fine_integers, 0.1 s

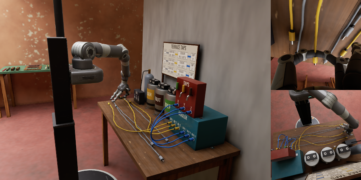R 509 528 48, -10 13 -99, -97 -24 6, 0, tips 0 -14 156, 30 116 164, 0 7 159, -30 113 166. Base. Camera -150 -1258 696, 40 87 -28, 91 -41 2
50936,52842,4781,-24309,19078,2399,0,0,-1382,15647,3034,11633,16372,0,694,15871,-3034,11327,16649,0,0,0

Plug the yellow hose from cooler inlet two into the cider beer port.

50857,52886,6169,-24368,19099,2445,0,0,-629,15253,3034,10843,16916,0,-574,15088,-3034,10908,16927,-5,0,-2
